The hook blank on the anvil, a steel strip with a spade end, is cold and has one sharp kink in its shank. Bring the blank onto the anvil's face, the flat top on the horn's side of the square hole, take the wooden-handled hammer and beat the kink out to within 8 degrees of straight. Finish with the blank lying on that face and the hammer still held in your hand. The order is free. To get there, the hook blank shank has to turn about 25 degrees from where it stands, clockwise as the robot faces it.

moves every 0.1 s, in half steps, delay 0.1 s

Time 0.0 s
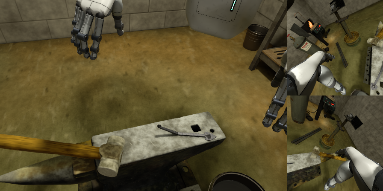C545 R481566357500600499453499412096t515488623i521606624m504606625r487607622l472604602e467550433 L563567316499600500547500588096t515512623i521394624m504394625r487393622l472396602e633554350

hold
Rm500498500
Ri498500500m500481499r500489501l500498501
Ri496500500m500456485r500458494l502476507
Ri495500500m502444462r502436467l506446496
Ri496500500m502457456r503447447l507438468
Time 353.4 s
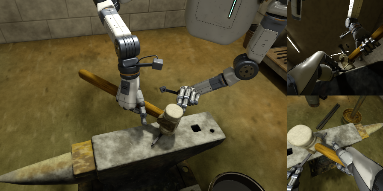C545 R508634362546585524457545422000t565597577i521532575m505530562r488529556l473533562e472575435 L538634366471500404496600501000t515460624i524447626m507447625r490457556l478459551e602615406

R487424513488498477500e478472529
R504566488504498524500e525516449
R506590504513498525500
R491418510484500472500
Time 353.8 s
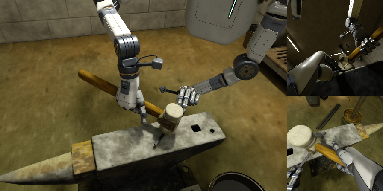C545 R508634363546585524458545421000t566596578i521531574m505529562r488529556l473533562e472575435 L538634366471500404496600502000t515459624i524447626m507446625r490457556l478459551e602615406

R479418511488502477500
R506558485505500521500
R511600501516498528500
R490436508487498479500
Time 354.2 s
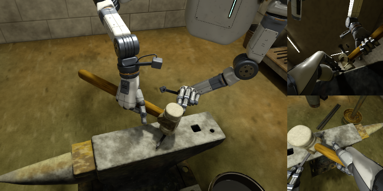C545 R508635363546585524457545422000t566596578i521531574m505529562r488529556l473533562e472575434 L538634366471500404496600501000t515459624i524447626m507446626r490457556l478459551e602615406

R439350512478500461500
R390372480482500479500
R347442472497500505500e490458476
R332482472507502515500
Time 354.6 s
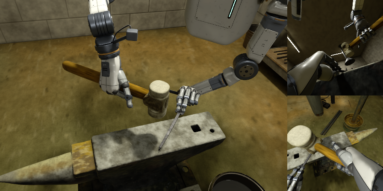C545 R487615362554581521462546420000t565596578i521534577m505531563r489529557l473532562e467567440 L538634366471500404496600501000t515459624i524447626m507446626r490457556l478459551e602615406

R383478478501500510500
R453480491
hold
hold
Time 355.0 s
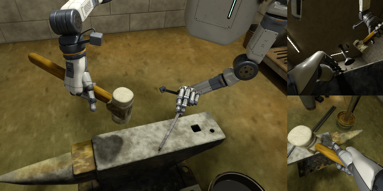C545 R472614360549584524459547422000t564596578i521534577m505531563r489529557l473532562e468564434 L538634366471500404496600502000t515459624i524447626m507446626r490457556l478459551e602615406

L501498502503502503500
L501494504509502508500
L501494508513502514500
L501494508517502524500
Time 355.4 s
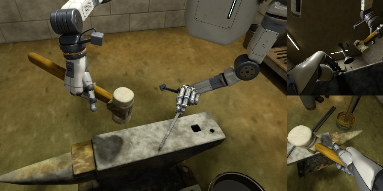C545 R472614360549584524459546422000t564596578i521534577m505531563r489529557l473532562e468564434 L538634366470504405490599508000t515459624i524447626m507446626r490457556l478459551e604616406

L503494508518504528500
L503494508518504528500
L502494506516502528500t502484493i497510495
L500494506516502528500
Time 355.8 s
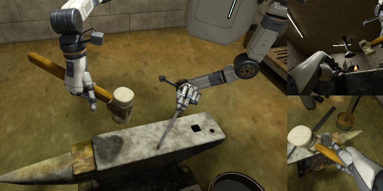C545 R472613360549584524459546422000t564596578i521534577m505531563r489529557l473532562e468564434 L538633368466510407470593521000t515460624i524447626m507446625r490457556l478459551e604616409

L499496504518502528500
L498496501518502528500
L497496499518504528500
L497496499517504526500
